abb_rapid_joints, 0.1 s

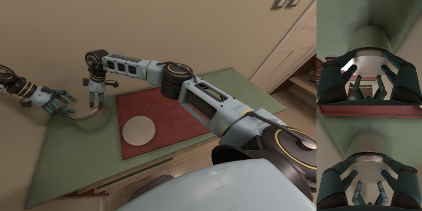R joints 85 0 -83 46 -84 72 51, 596 83 143, 6 42 -91, -99 13 -1, 59, tips 18 -38 131, 19 38 131, -19 37 131, -19 -37 131. L joints 82 32 -76 50 -76 88 9, 611 207 143, -5 -44 -90, 99 -12 1, 59, tips 19 38 131, 19 -38 131, -19 -38 131, -19 37 132. Torso joints 672. Base. Camera 126 -32 565, 55 -28 -78, -45 -89 0
T_ROB_R: MoveAbsJ [85.2,0.0,-82.6,46.3,-83.8,71.6,50.7], vmax, fine, tool0;
T_ROB_R: g_MoveTo 59.3;
T_ROB_R: Set_thumb [18.3,-37.8,131.1];
T_ROB_R: Set_index [18.6,37.7,131.0];
T_ROB_R: Set_middle [-18.6,37.1,130.6];
T_ROB_R: Set_ring [-18.6,-36.8,131.0];
T_ROB_L: MoveAbsJ [82.2,32.5,-75.9,49.7,-75.6,88.1,9.2], vmax, fine, tool0;
T_ROB_L: g_MoveTo 59.1;
T_ROB_L: Set_thumb [18.7,37.6,131.3];
T_ROB_L: Set_index [18.6,-37.8,131.2];
T_ROB_L: Set_middle [-18.6,-37.6,130.8];
T_ROB_L: Set_ring [-18.6,37.2,131.5];
Set_torso [671.6];
Set_base [0.0,0.0,0.0];

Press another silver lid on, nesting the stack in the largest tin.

T_ROB_R: MoveAbsJ [84.5,-0.5,-82.6,46.4,-84.0,69.8,51.2], vmax, fine, tool0;
T_ROB_R: g_MoveTo 43.9;
T_ROB_R: Set_thumb [16.7,-35.1,130.7];
T_ROB_R: Set_index [18.6,19.1,128.1];
T_ROB_R: Set_middle [-18.6,37.2,130.5];
T_ROB_R: Set_ring [-18.6,-37.2,131.0];
T_ROB_L: MoveAbsJ [81.3,32.4,-75.6,51.0,-74.8,87.2,8.8], vmax, fine, tool0;
T_ROB_L: g_MoveTo 43.9;
T_ROB_L: Set_thumb [15.6,23.8,130.1];
T_ROB_L: Set_index [18.6,-28.7,130.8];
T_ROB_L: Set_middle [-18.6,-37.8,131.4];
T_ROB_L: Set_ring [-18.6,37.4,130.7];
